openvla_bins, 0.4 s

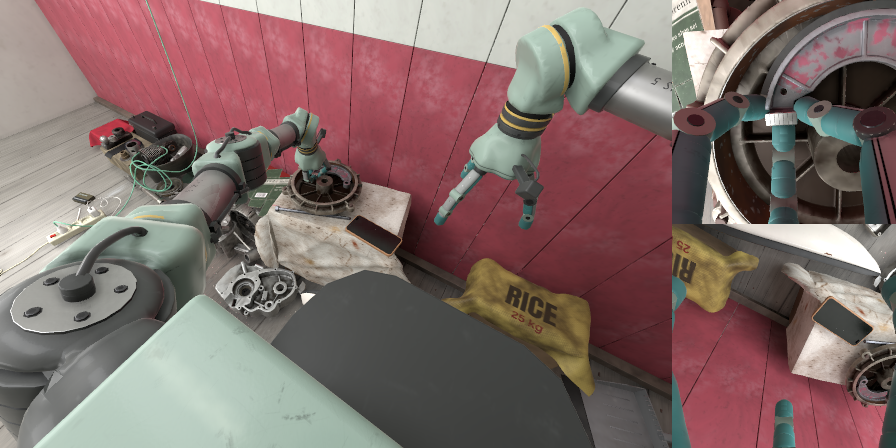R 254 -38 502, 0 64 77, -83 -43 36, 142, tips 0 -82 147, 71 41 147, -71 41 147. L -72 -165 946, 6 37 93, 100 -10 -2, 14, tips 0 17 146, 17 -11 147, -6 -4 145. Camera 1050, 0 -64 -77

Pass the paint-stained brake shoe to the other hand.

128 128 128 128 128 128 255 128 128 128 128 128 128 128 128 128 127 122 121 128 128 128 0 128 128 128 128 129 128 127 127 129
